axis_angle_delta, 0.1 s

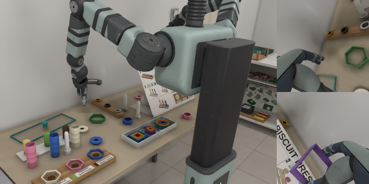R 506 -299 333, 0 1 -100, 95 32 1, 70, tips 13 0 105, 20 83 106, 5 82 105, -9 36 47. L 499 195 147, -1 -1 -100, -86 51 0, 81, tips 12 9 104, 20 -87 105, 5 -88 105, -8 -34 55. Base. Camera -547 792 681, 69 -62 -38, -65 -75 5

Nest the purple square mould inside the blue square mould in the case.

right position: 0.1 0.0 0.0; rotation: 0.59 0.79 -0.17 0.1; gripper: 5.5; thumb: 0.0 1.3 0.1; index: 0.0 -0.5 0.1; middle: 0.0 -0.6 0.1; ring: 0.0 0.0 0.0
left position: 0.0 0.0 0.0; thumb: 0.0 0.0 0.0; index: 0.0 -0.2 0.0; middle: 0.0 0.0 0.0; ring: 0.0 0.0 0.0
base: -0.2 2.4 -5.0
